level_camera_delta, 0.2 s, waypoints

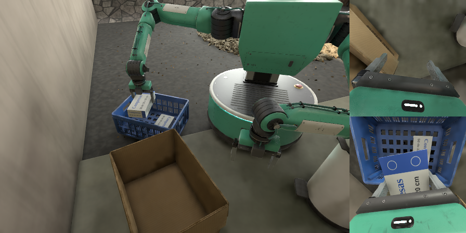R -195 588 853, 3 99 14, 99 0 -17, 95. L 243 535 386, 0 100 0, 94 0 -34, 110. Camera 857, -2 64 77, 100 4 0

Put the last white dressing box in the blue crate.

R483520547501510501498 L500500500500500500500
